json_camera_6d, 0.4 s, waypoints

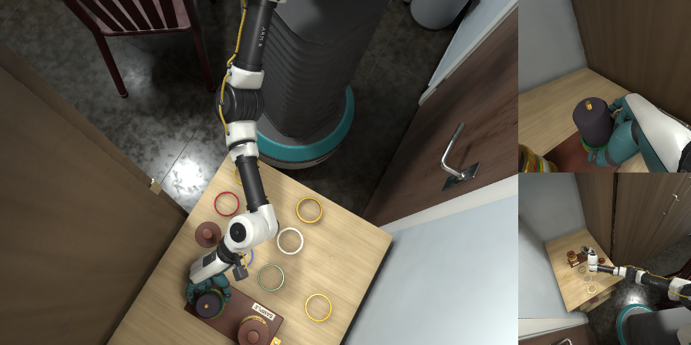R -121 308 983, 4 84 53, -100 6 -3, 46, tips 15 5 125, 15 88 126, 6 44 66, -9 41 60, -21 41 54. Base. Camera 1080, 1 -25 -97
{"arm": {"position": [-0.121, 0.308, 0.983], "rotation": [0.057, 0.532, -0.845, -0.998, 0.064, -0.027], "gripper": 0.046, "thumb": [0.015, 0.005, 0.125], "index": [0.015, 0.088, 0.126], "middle": [0.006, 0.044, 0.066], "ring": [-0.009, 0.041, 0.060], "little": [-0.021, 0.041, 0.054]}, "base": [0.000, 0.000, 0.000]}

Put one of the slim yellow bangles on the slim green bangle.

{"arm": {"position": [-0.122, 0.306, 0.983], "rotation": [0.057, 0.532, -0.845, -0.998, 0.064, -0.027], "gripper": 0.056, "thumb": [0.015, -0.001, 0.125], "index": [0.015, 0.095, 0.126], "middle": [0.006, 0.044, 0.074], "ring": [-0.009, 0.040, 0.064], "little": [-0.021, 0.040, 0.058]}, "base": [0.000, 0.000, 0.000]}
